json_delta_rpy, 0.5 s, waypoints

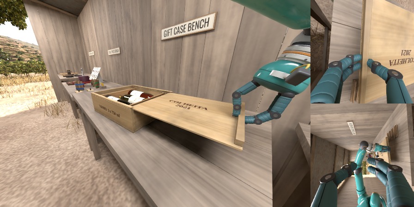R 465 -279 349, 34 94 0, 0 0 -100, 24, tips 0 -21 145, 12 20 147, -12 20 146. L 534 79 118, -18 33 -93, -11 93 35, 10, tips 0 18 145, 12 -9 146, -12 -10 146. Base. Head 46 21. Camera 173 67 253, 65 67 -35, 72 -70 0

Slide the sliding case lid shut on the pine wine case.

{"right": {"position": {"x": -0.2, "y": -0.1, "z": 0.1}, "thumb": {"thumb_x": 0.0, "thumb_y": 0.7, "thumb_z": -0.3}, "index": {"index_x": 0.0, "index_y": 0.3, "index_z": -0.2}, "middle": {"middle_x": 0.0, "middle_y": 0.3, "middle_z": -0.3}}, "left": {"position": {"x": -18.8, "y": 197.0, "z": -1.5}, "rotation": {"roll": 2.6, "pitch": -1.7, "yaw": -0.1}, "grip": 0.00, "thumb": {"thumb_x": 0.0, "thumb_y": -31.6, "thumb_z": -18.8}, "index": {"index_x": 0.0, "index_y": 20.3, "index_z": -10.2}, "middle": {"middle_x": 0.0, "middle_y": 20.7, "middle_z": -9.5}}, "base": {"forward": 0.0, "left": 0.1, "turn_left": 0.0}, "head": {"pan": -0.1, "tilt": 0.0}}
